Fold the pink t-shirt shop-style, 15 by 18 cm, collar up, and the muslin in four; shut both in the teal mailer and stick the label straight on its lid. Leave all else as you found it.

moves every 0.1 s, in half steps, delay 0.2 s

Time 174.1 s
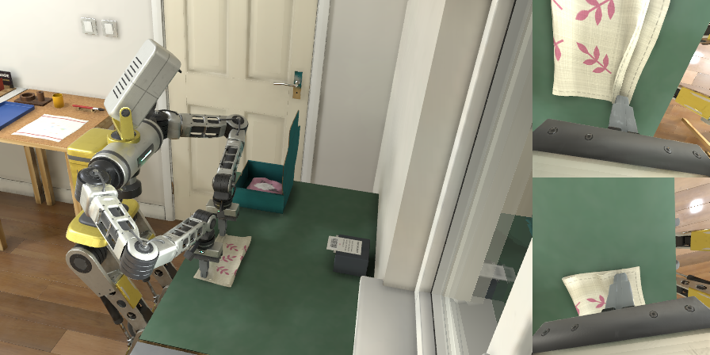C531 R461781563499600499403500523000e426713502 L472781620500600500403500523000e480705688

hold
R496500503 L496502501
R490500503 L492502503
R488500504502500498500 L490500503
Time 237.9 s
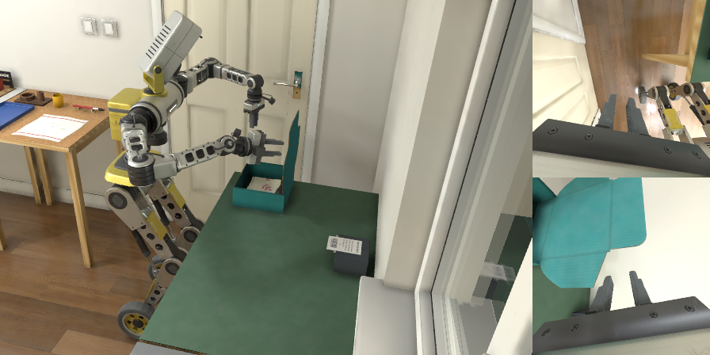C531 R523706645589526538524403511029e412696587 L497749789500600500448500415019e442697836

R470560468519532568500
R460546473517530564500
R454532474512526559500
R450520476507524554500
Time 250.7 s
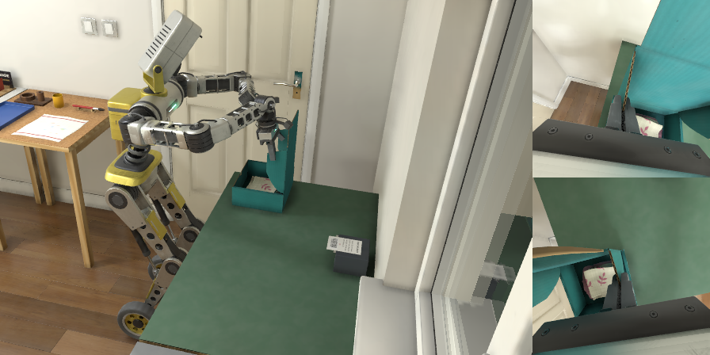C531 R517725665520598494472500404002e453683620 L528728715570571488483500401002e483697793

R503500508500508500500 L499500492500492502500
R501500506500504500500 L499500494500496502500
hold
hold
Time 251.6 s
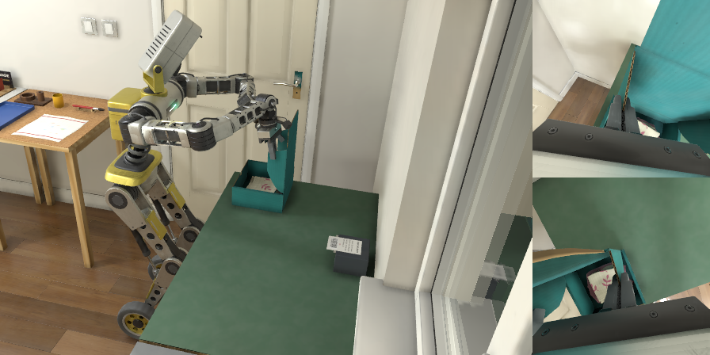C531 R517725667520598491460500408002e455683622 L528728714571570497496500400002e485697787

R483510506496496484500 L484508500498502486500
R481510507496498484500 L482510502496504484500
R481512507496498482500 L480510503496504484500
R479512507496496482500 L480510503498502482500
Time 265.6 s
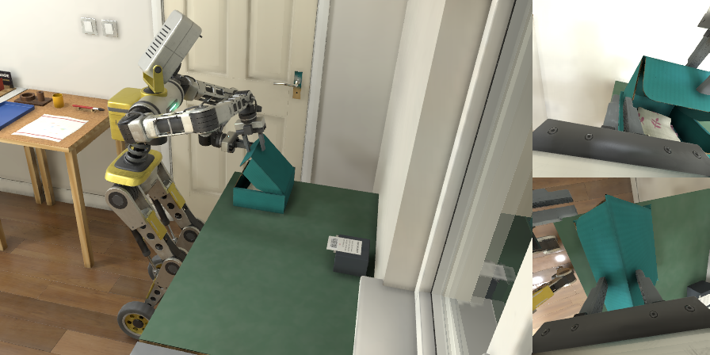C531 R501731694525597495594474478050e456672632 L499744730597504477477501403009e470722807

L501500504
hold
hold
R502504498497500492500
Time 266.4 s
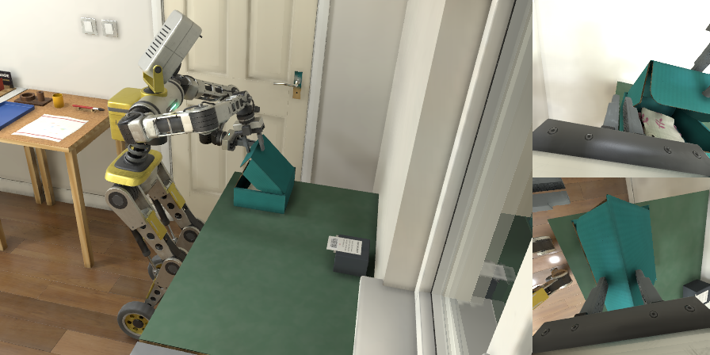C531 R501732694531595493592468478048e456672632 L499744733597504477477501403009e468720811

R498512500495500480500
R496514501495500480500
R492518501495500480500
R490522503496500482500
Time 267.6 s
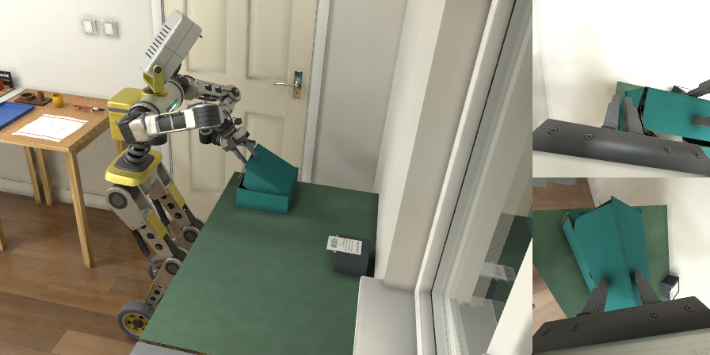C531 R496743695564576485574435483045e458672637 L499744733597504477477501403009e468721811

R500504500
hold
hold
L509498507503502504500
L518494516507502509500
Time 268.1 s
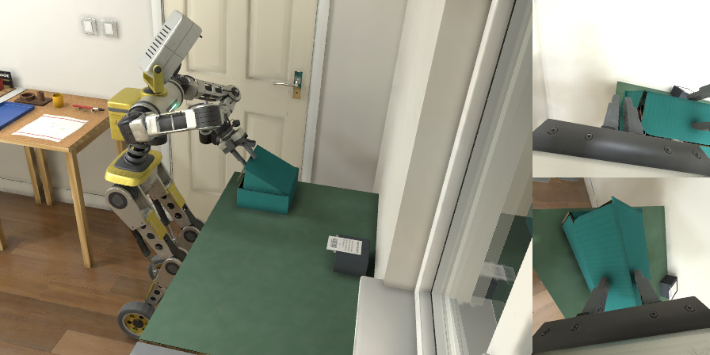C531 R495744695566574485572433483045e459673638 L499744733597504477477501403009e468721811

L528488529510502515500
L537486535515502518503
L545484536519502522503e472436546
L547484532521504523497e473436538
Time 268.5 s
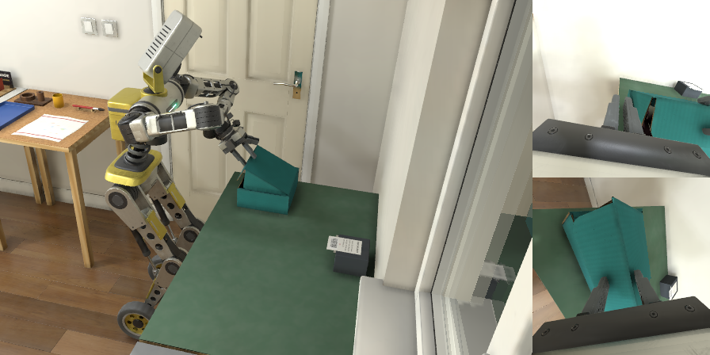C531 R495744695566574485572433483045e459673638 L504742737596513476476504403009e466715816

Re499494504 L545486518521506523497
L541490505521510523500
L542492495523512521497
L541492493525514521500
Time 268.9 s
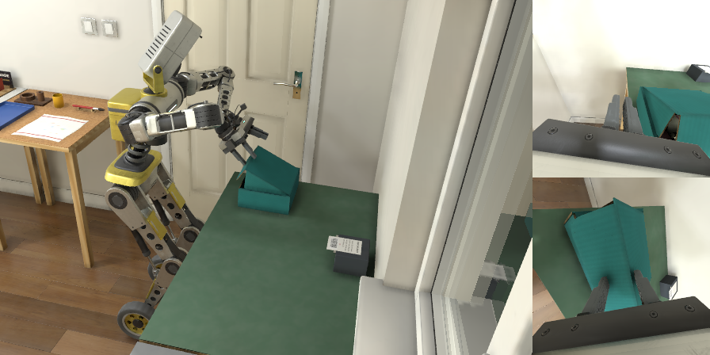C531 R495744696566574485572433483045e458672639 L514739742592532476470515406008e460702824

L541492493523516519506
L541494493523516519500
L539496491523516519497
L539496491525516519500
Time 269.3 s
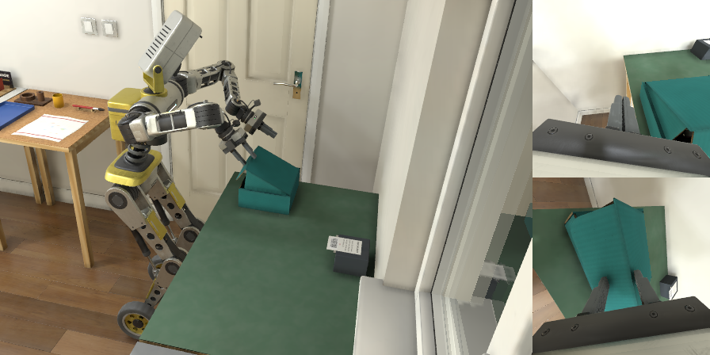C531 R495744695566574485572433483045e458672639 L523737741583549474458526413002e461695824

L539498493525514519500
L537498493523514519500
L535500493523516519500e526462464
L533502492523518519500
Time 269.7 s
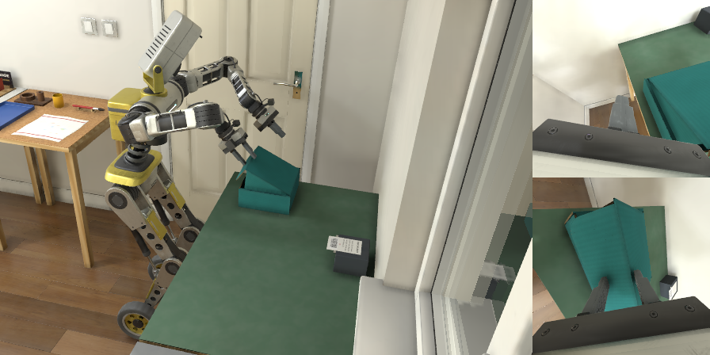C531 R495744695566574485572433483045e458672639 L531736739572564475444533424000e465688820

L532504486520522515500
L529506478516526514500
L528508470514528512500
L527508460512530513500
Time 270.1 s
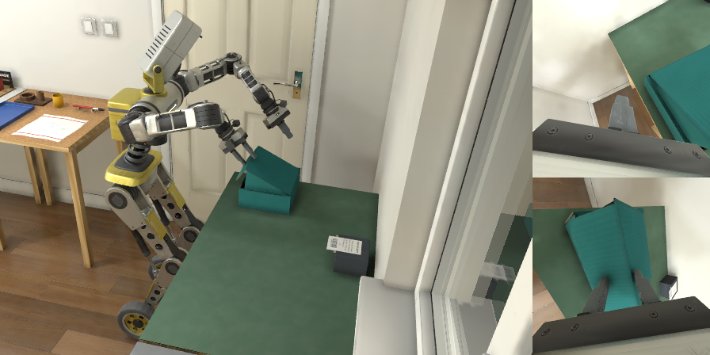C531 R495744696566574485572433483045e458672639 L539736736560577476430536439000e471682812

L524512452512530513500
L521512447514530512500
L519514443513528510500
L516516439511528511500
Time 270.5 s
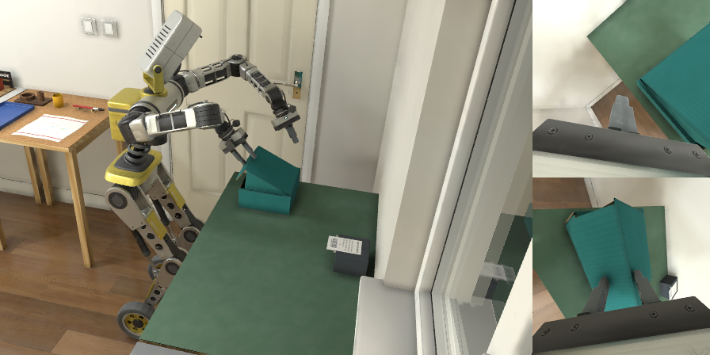C531 R495744696566574485572433483045e458672639 L544738727546584472415533459000e477681803

L514518440514530512500
L510516438514530512500
L506518437511528511500e520512419
L502520437511528509500
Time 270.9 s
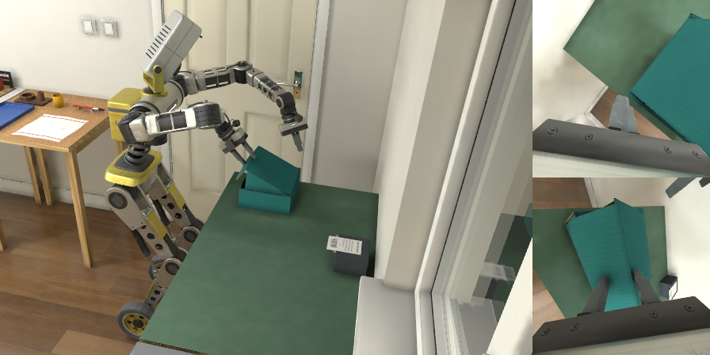C531 R495744696566574485572433483045e458672639 L547742714532590472406528482000e484683787

L499524430509526507500
L495530420509524505500
L493538416506522503500
L492544422506520501500
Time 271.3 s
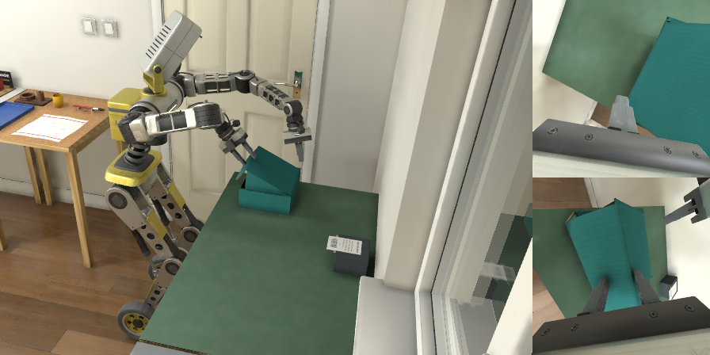C531 R495744696566574485572433483045e458672639 L547746699521594474403522503000e487687769

L491548445504516501500
L492546467502510500500
L496540484
L497534494500502500500
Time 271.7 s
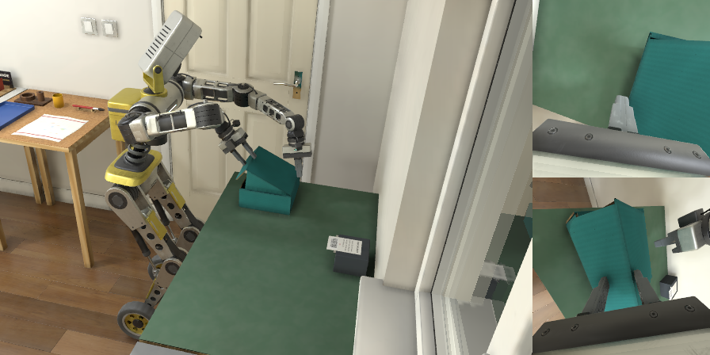C531 R495744695566574485572433483045e458672639 L545756685515596475404520517000e486695750

L498520498
hold
hold
hold
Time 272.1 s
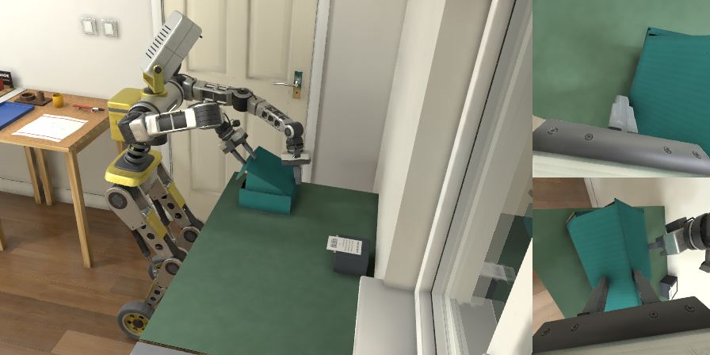C531 R495744695566574485572433483045e458672639 L544762684515596475404520519000e485699747

hold
L498500500
L494500501e501490510
L492500503
L490500503
L490500503
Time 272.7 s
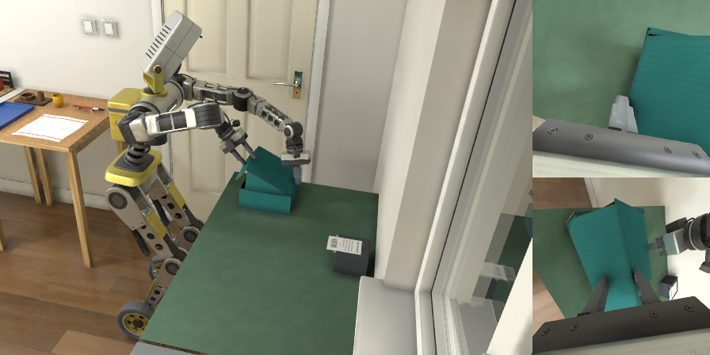C531 R495744695566574485572433483045e458672639 L544762684515596475404520519000e485698748

L488500504
L488500502
L488500502
L488500504
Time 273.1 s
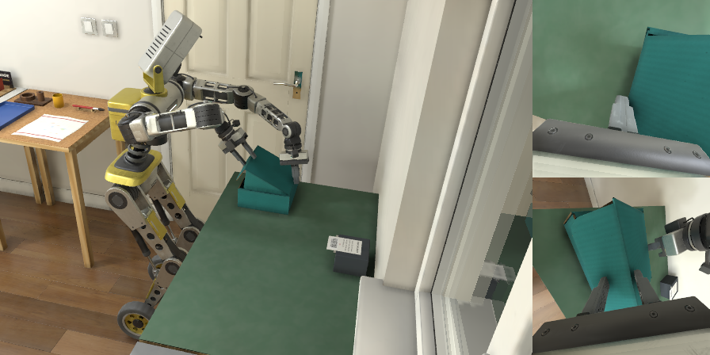C531 R495744696565574485572433483045e458672639 L542762684516596475404521519000e486697750

L488500504
L488500504
L488500502
L490500503
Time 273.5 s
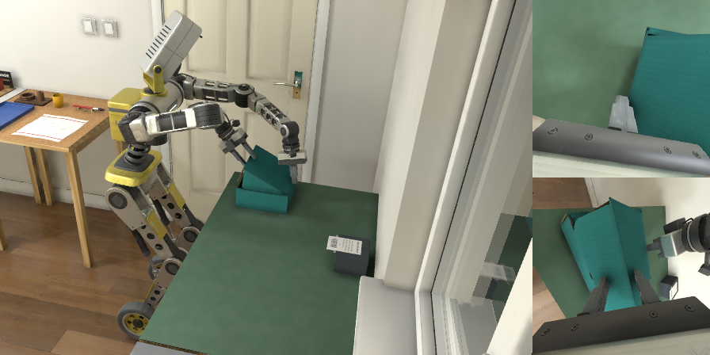C531 R495744696565574485572433483045e458672639 L541762685516596475404521519000e486697753

L492500501
L492500501
hold
hold
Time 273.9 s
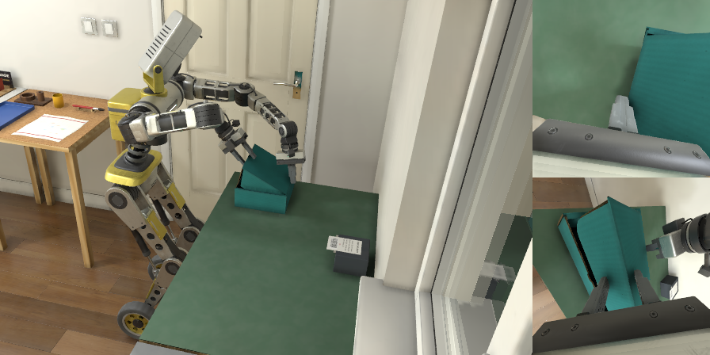C531 R495744696565574485572433483045e458672639 L539762685516596475404521519000e487696754

hold
R506500499
R508502499
R508504499
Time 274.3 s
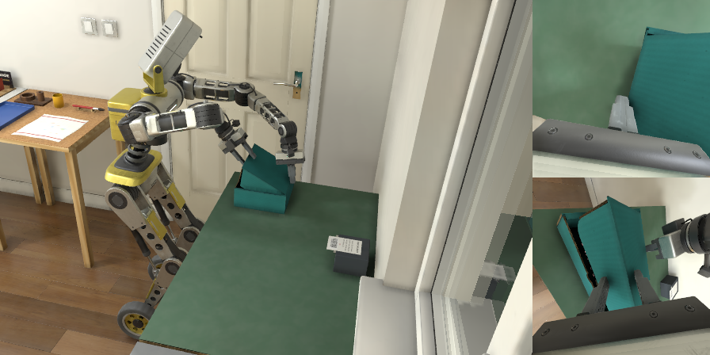C531 R495744696565574485572433483045e458672639 L539762685516596475404521519000e487696755

R504506497500500500500
R502510498500500502500
R502514498501500504497
R502516500501502506509
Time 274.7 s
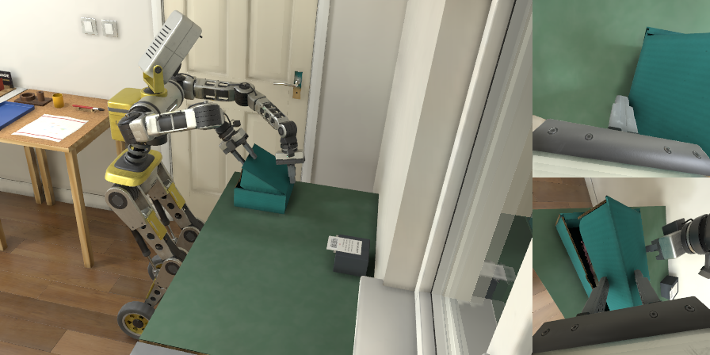C531 R495745696565574486573433483045e458672639 L539762685516596475404521519000e487696755

R502518500501502506500
R502518500501500506500
R502520500503500506500
R502518498503500506500
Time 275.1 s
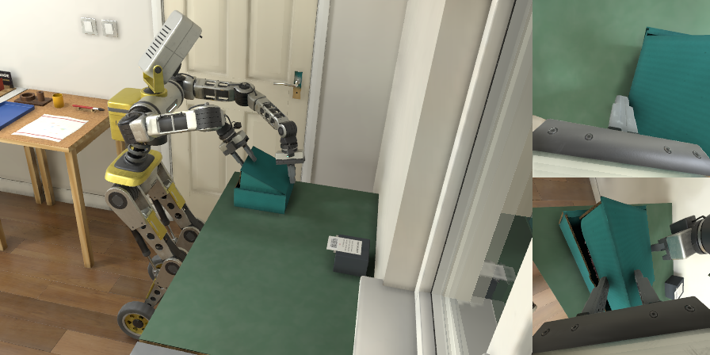C531 R495748696562577486575436483045e459674639 L539762685516596475404521519000e487696755

R502518498501500506500
R502516498
R504514497501502504500
hold
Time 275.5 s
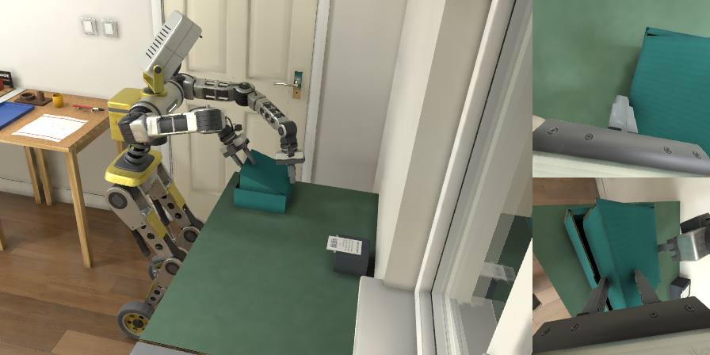C531 R494751696559580487578440482045e459676638 L539762685516596475404521519000e487696755

hold
hold
R504502497503500508500
R502500498504500516503
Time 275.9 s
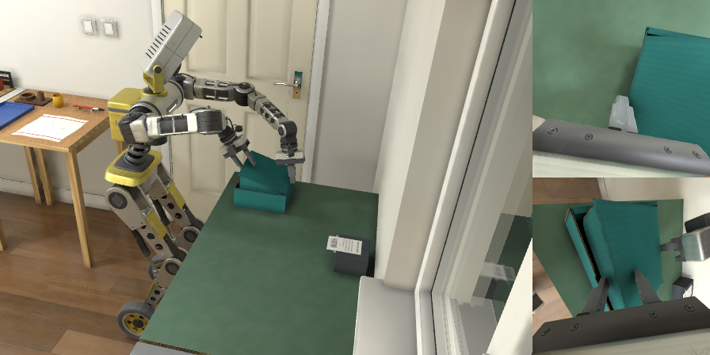C531 R494752696558581487579441482045e460677638 L539762685516596475404521519000e487696755

R500500498505500526500
R498500500506500529505
R496500501508500531500
R492500501508500531506
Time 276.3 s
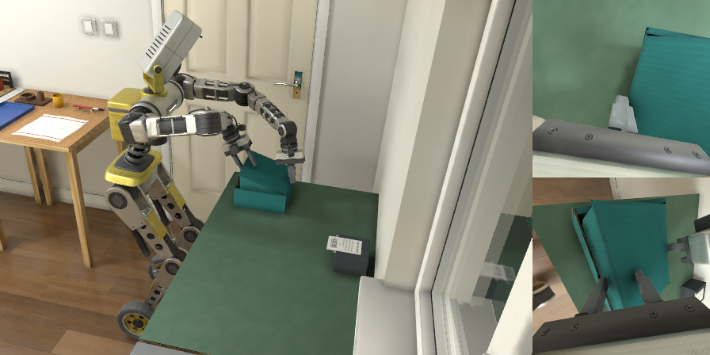C531 R494752696546588489586453480053e459677636 L539762685515596475404520519000e487696755

R488502504508500529500
R490504503505500524500
R492508503505500520500e502508500
R494512501504500516500e502506502
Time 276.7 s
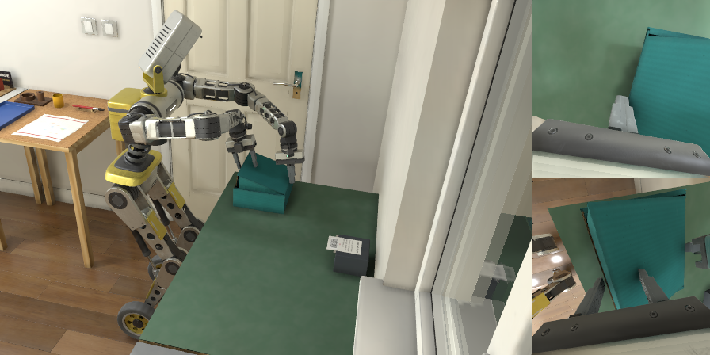C531 R492752696526596495594474478060e458679633 L538762685515596475404520519000e487696755

R494516501503500510500
R494520501501500506500
R496520501501500506500
R498518500501500506500
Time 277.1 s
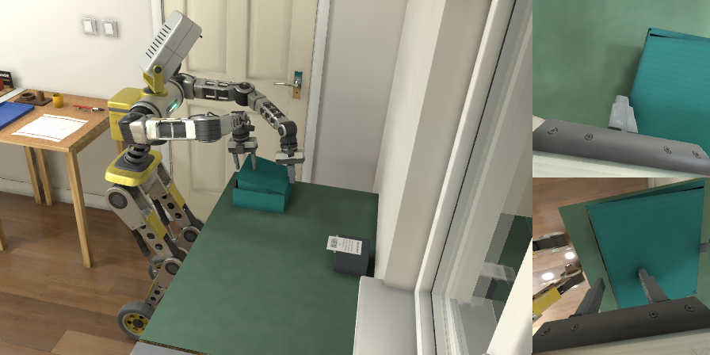C531 R491754697517599497596483478060e459681633 L538762685515596475404520519000e487696755

R498516500
R498514500
R500510500
R500504500
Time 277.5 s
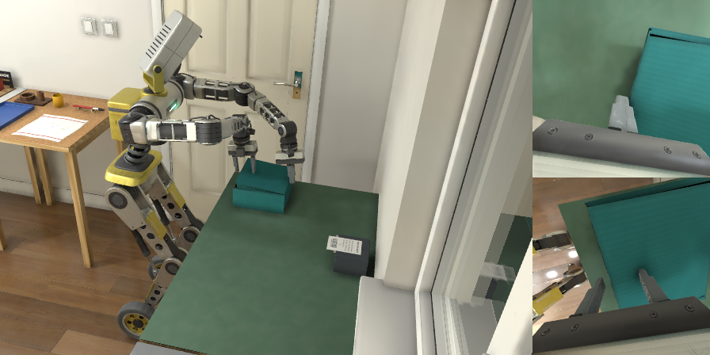C531 R491758697514599497597486478059e459683633 L538762685515596475404520519000e487696755

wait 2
R500502500
R500504500
R500506500
R500508500
R500510500
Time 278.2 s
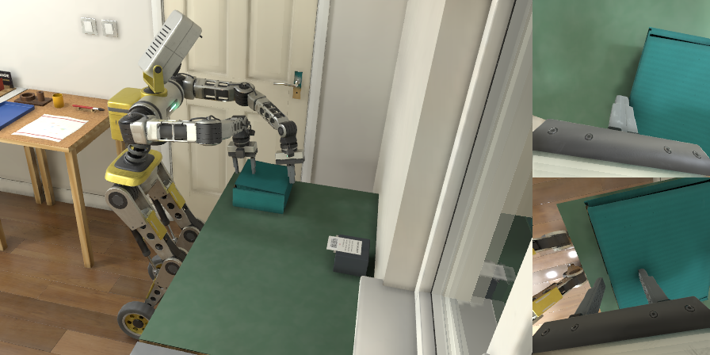C531 R491759697514599497596486478059e460684633 L538762685515596475404520519000e487696755

R500508500
R500508500
hold
R500506500
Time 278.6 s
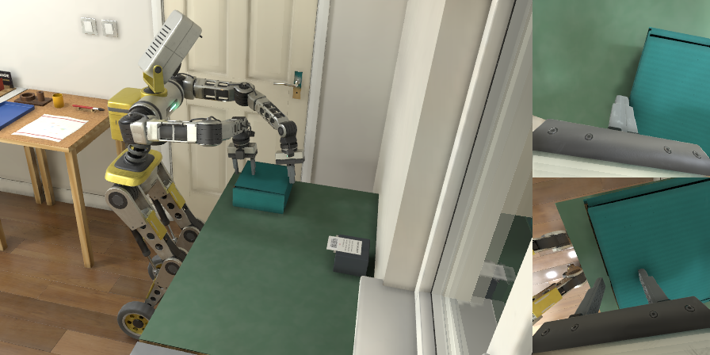C531 R491760697514599497596486478059e460685633 L538762685515596475404520519000e487696755

hold
hold
hold
hold
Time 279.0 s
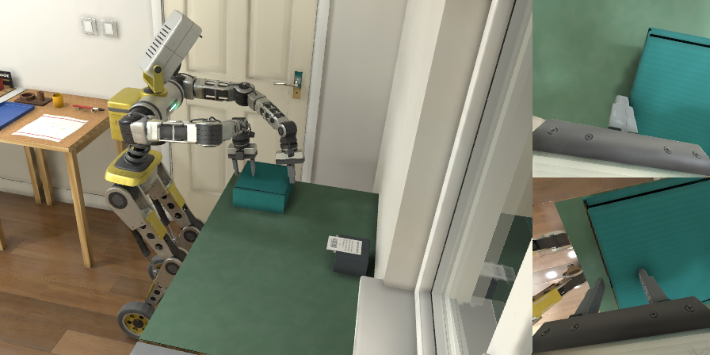C531 R490761697514599497596486478059e460685633 L538762685515596475404520519000e487696755

R500504500
hold
R500506500
hold
R500506500
hold
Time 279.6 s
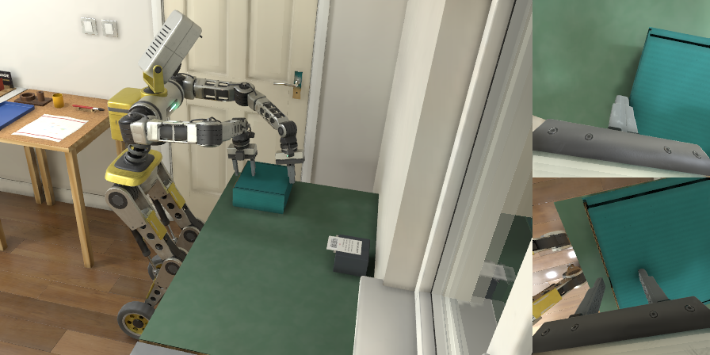C531 R490761697514599497596486478059e460686633 L538762685515596475404520519000e487696755

R500506500
hold
R500504500
hold
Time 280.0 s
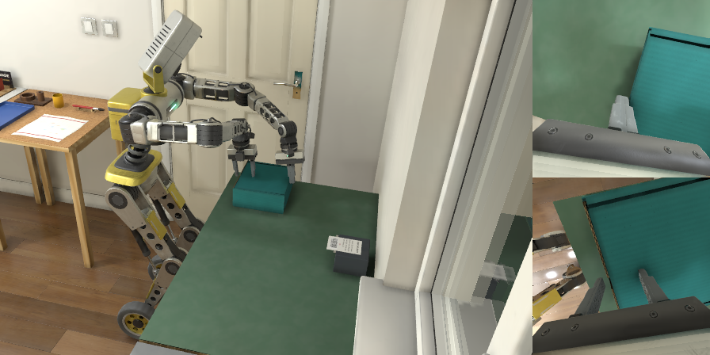C531 R490762697514599497596486478059e460686633 L538762685515596475404520519000e487696755

hold
R502488500500500498500 L504490501
R502472498499500496496 L506478503
R503452496499502494500 L507464505
R503442492497502492497 L507456507500498498500
R506440483496502484500 L508448511
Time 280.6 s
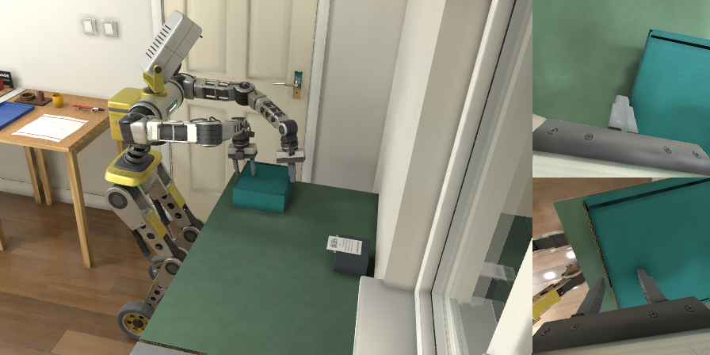C531 R491760696516599497596484478055e460684633 L539760685515596475404520519000e487695755

R509446475495500478497e479454481 L504446518500498502500
R515450460493500475500 L501444522500498502500e499464520
R519454445492500473496 L497446527500496502500
R525458430492500473500 L496448531500496502500
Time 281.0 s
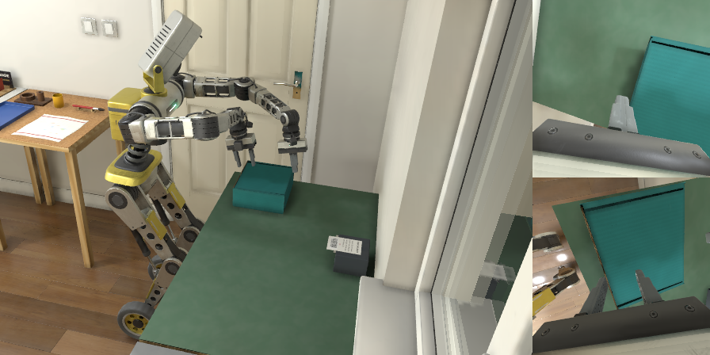C531 R492747693526596494594473477049e456676630 L540749688515596475404520518000e487690757

R530460421494500473497 L496450533501496504500
R533462415494500473500 L495452537
R534466409492500473497 L493452537500498502500
R538468406492500473500 L493456537500496502500
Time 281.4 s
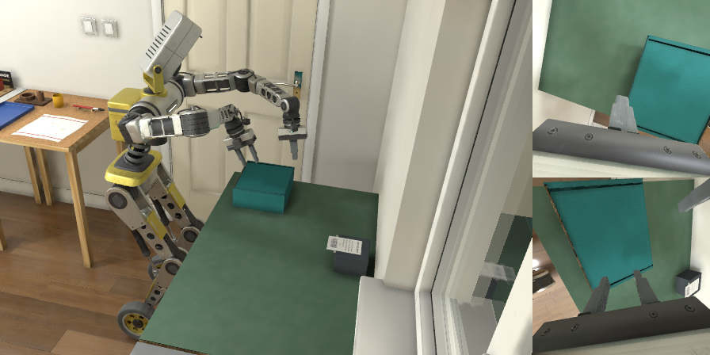C531 R497738679545589489586454479042e449670619 L540738694515596476403518515000e486683764

R540472404492500473497e446504443 L493458537501496504500
R542478408492500473500e447508447 L493460535
R541482412492500473497e452518454 L492462533498498502500
R540488418494502473500e459524461 L492466533500496502500
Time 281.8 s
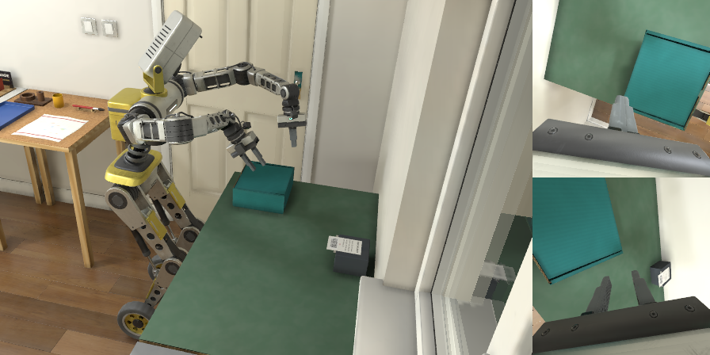C531 R505731659562577485575436482036e437671606 L538728702514596476402517513000e485678771

R540492424495502474497 L492468531500496502500
R543494428495500476500 L491470527500496502500
R543494430493500477500 L491472527e489482524
R545494429493500477500 L491474527500498502500e489482524
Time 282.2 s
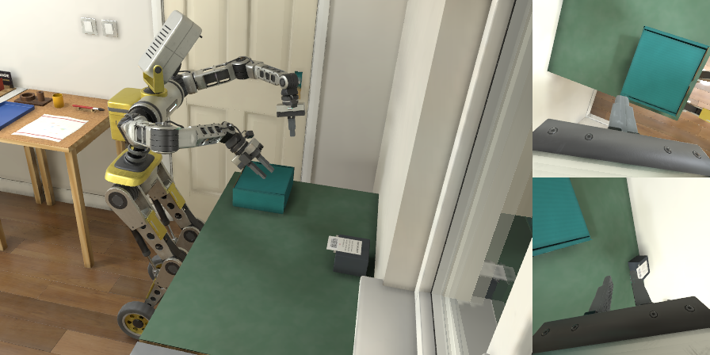C531 R514728641576562482561422485030e428675597 L537720709513596476402516510000e484674778

R547494429495500476497 L491472527500496502500e489486524
R549494431495500476500 L491474525e489488524
R551494431495500476497 L489476526498496500500
R554492432495500474500 L489478526
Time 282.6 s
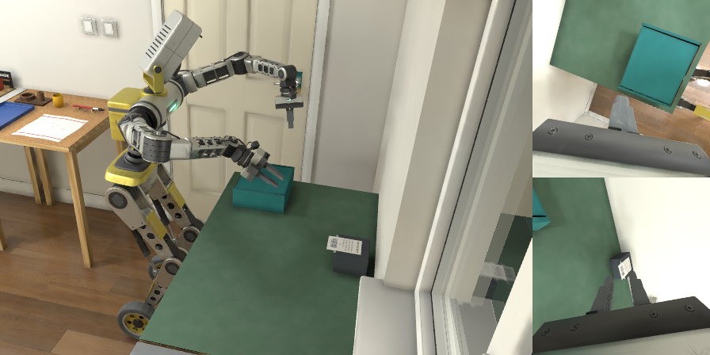C531 R524727626585548479546412489027e423681593 L535714715512596476401515508000e482671783

R554492432495500476496 L489478526500496502500
R556494432495500476500 L489480524
R556494434495500476500 L489482524500498502500
R553494443495500478500 L491486521500496500500
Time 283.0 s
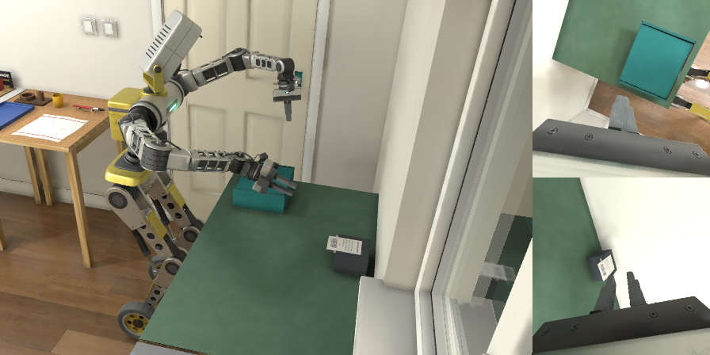C531 R535725611592531478530405493020e423687591 L533709721513596476401514505000e479669788

R548494451495500480500 L490490517
R537496463498500486500 L492494513
R525498475499500490497e513512508 L495496509498500502500
R513496488e507502505
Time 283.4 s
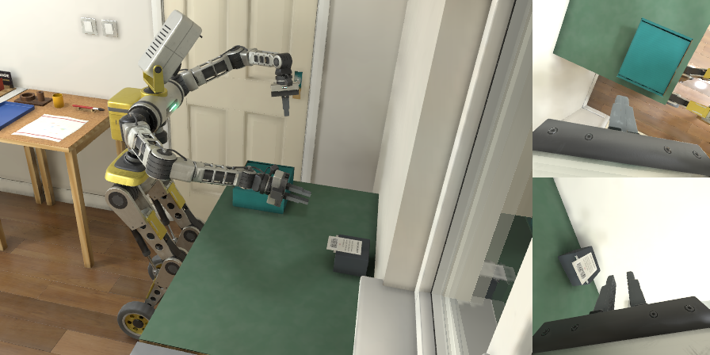C531 R546724598596515477515401497020e427695593 L530706725513596476401514503000e478668792

L500498502
hold
hold
hold
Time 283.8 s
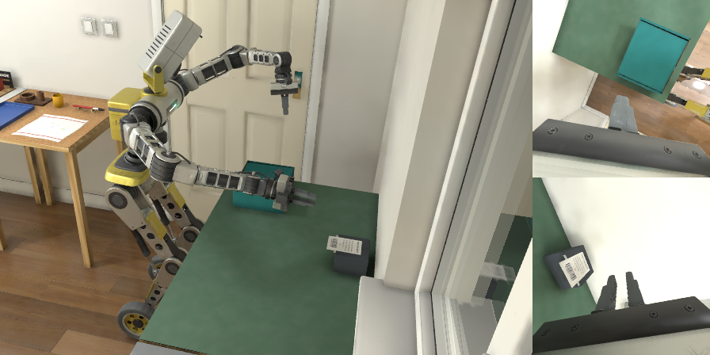C531 R550724594597511477511401497017e429697594 L530705727512596476401513503000e477668793

hold
R500504500 L500504500
R500512500e500512500 L500512500e498508500
R500526500e500526500 L500526502e498522500
R500538500e500538500 L500538500e498536500
R500548500e500546500 L500546500e500544500
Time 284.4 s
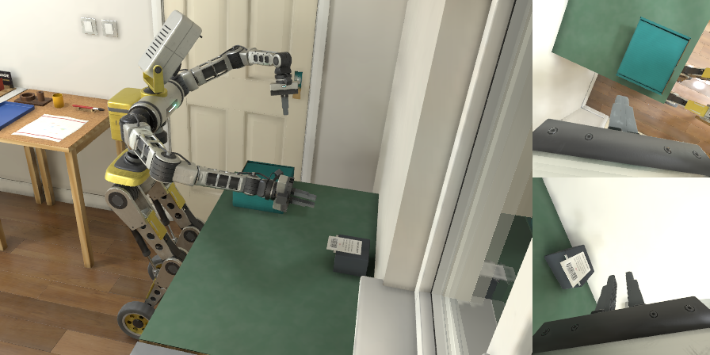C531 R550725594597511477511401497017e429698594 L530706727512596476401513503000e477669793

R500554500e502550502 L500552500e500548502
R500550500e502548502 L500552500e500548502
R500544500e500544500 L500546500e500544500
R500544500e500546500 L500544500e500544500
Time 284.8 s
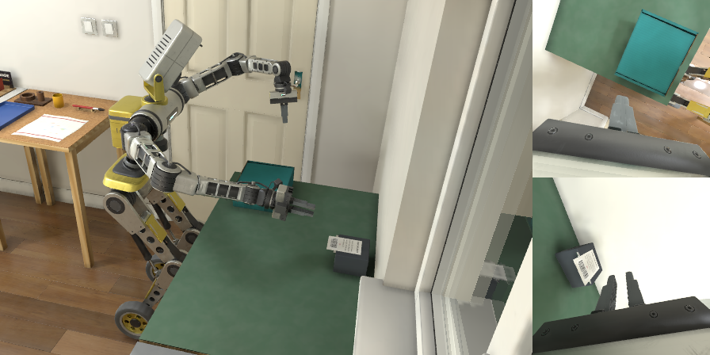C531 R550735594597511477511401497017e429707594 L530716727512596476401513503000e477678794

R500544500e500544500 L500542500e500544500
R500542500e500542500 L500542500e500544500
R500540500e500542500 L500542500e500544500
R500542500e500544500 L500542500e500544500
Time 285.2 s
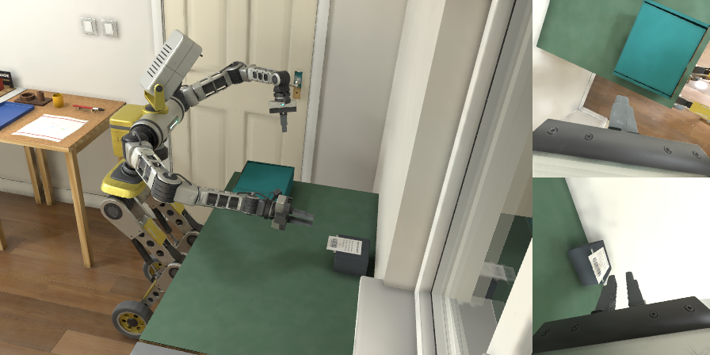C531 R550745594597511477511401497017e429717594 L530726727512596476401513503000e477687794

R500542500e500544500 L500542500e500542498
R500544500e500544500 L500544500e500544500
R500542500e500542500 L500542500e500542498
R500534500e500538500 L500534500e499540496
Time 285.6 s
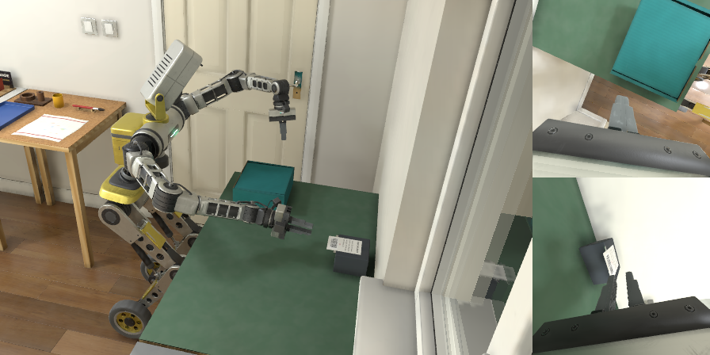C531 R550754594597511477511401497017e429726594 L530735727512596476401513503000e477697794

R500520500e500526500 L500520500e499526496
Le500510498
hold
L500502500
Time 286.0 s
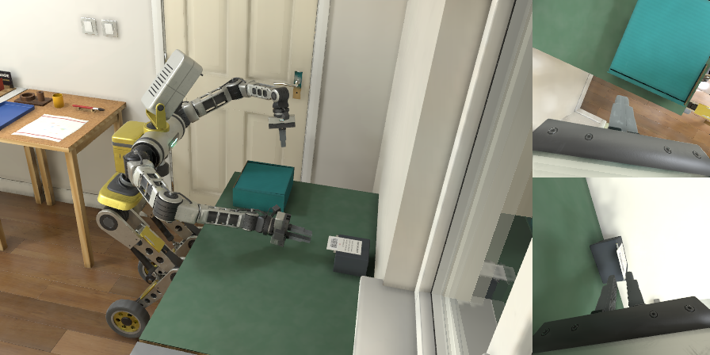C531 R550761594597511477511401497017e429734594 L530743727512596476401513503000e477705793

hold
hold
R506502499
R512502498
